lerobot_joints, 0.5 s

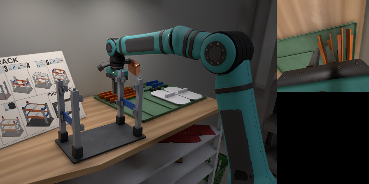R joints 28 15 86 0 79 87, 724 -348 53, 0 0 -100, 91 -41 0, 23. Camera 220 653 446, 34 -88 -33, -93 -38 4
{"j1.pos": 27.6, "j2.pos": 15.1, "j3.pos": 85.9, "j4.pos": -0.3, "j5.pos": 78.8, "j6.pos": 86.6, "grip.pos": 21}

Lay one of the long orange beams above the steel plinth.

{"j1.pos": 27.5, "j2.pos": 15.4, "j3.pos": 87.4, "j4.pos": -0.2, "j5.pos": 77.1, "j6.pos": 86.6, "grip.pos": 21}
